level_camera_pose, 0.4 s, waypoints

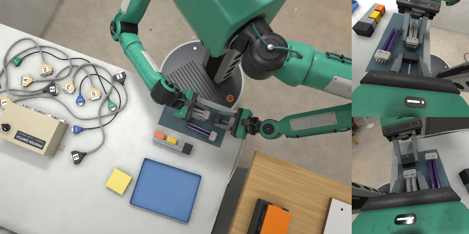R 115 958 194, 77 58 -27, -33 1 -94, 36. L 181 966 172, -78 56 27, 33 1 94, 42. Camera 986, 0 98 19, 100 0 0
R529739298577558473467501406036 L545742293422556527533501594042

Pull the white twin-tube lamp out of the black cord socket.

R529731298577558473467500406000 L545742293422556527533500594032
